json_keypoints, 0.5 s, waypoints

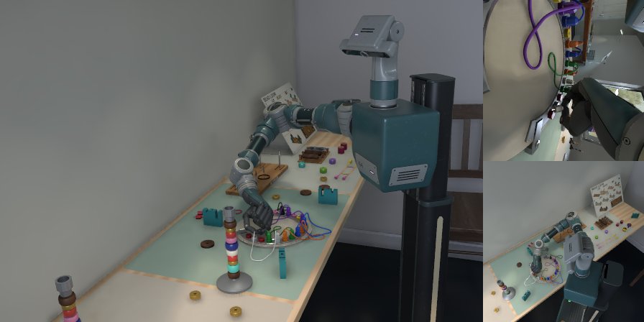R 424 -66 29, 47 58 -66, -78 62 -1, 0, tips 13 41 106, 20 47 107, 7 46 62, -10 44 56, -22 42 51. Base. Camera 679 1215 699, -17 -93 -32, -98 20 -6
{"arm": {"points": [367.5, -136.1, 108.3, 432.2, -72.2, 29.4, 416.5, -59.7, 29.2], "thumb": [13.2, 41.1, 105.6], "index": [19.8, 47.4, 107.1], "middle": [6.8, 45.6, 62.0], "ring": [-9.9, 43.7, 55.6], "little": [-22.2, 42.1, 50.6]}, "base": [0.0, 0.0, 0.000]}

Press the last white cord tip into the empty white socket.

{"arm": {"points": [369.2, -134.4, 144.1, 434.0, -70.6, 65.3, 417.9, -57.8, 65.0], "thumb": [17.9, 45.5, 103.7], "index": [20.6, 44.0, 104.8], "middle": [6.8, 44.5, 63.7], "ring": [-9.9, 42.6, 57.2], "little": [-21.5, 41.6, 51.2]}}
